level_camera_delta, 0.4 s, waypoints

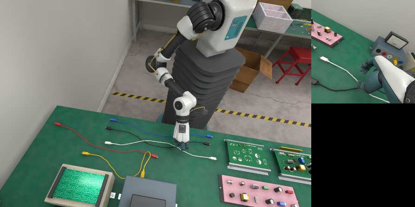R 218 788 365, 22 97 -4, -17 0 -99, 29, tips 15 25 124, 24 69 125, 6 69 125, -10 40 66, -22 39 60. Base. Camera 870, 6 78 62, 100 -8 0

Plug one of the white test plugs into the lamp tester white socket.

R506500498500500501501t500500500i500500500m500500500l501501499 B570572495
